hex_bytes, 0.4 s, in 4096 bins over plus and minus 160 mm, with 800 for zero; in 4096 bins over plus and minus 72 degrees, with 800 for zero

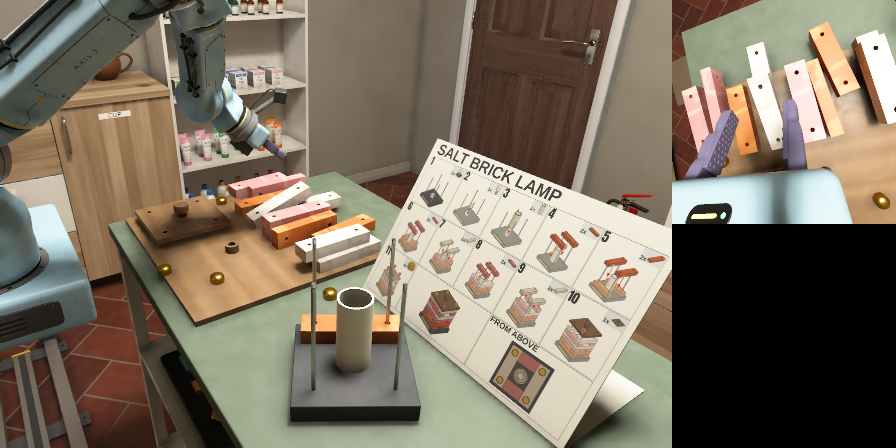R -109 359 1003, 65 68 34, 47 -1 -88, 49. Base. Camera 544, 1 46 89, 100 -2 0

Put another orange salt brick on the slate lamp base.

5055099848547E97BA523800800800
